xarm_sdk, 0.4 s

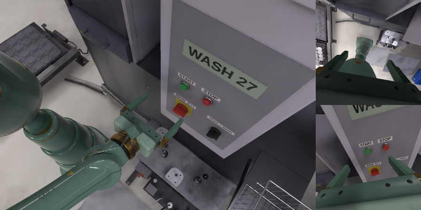R 280 -550 1424, 96 -1 -26, -1 -100 1, 110. L 347 -43 1579, 0 0 -100, 0 -100 0, 110. Camera 109 -685 1929, 32 27 -91, 63 -78 -1
right.set_servo_cartesian([279.8, -550.5, 1424.4, 178.5, -74.7, 1.1])
right.set_gripper_position(848)
left.set_servo_cartesian([346.6, -43.2, 1578.7, 180.0, 0.1, 0.1])
left.set_gripper_position(850)

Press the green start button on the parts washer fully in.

right.set_servo_cartesian([277.8, -549.8, 1424.3, 178.5, -74.8, 1.1])
left.set_servo_cartesian([346.1, -42.7, 1578.9, 179.9, 0.0, 0.1])
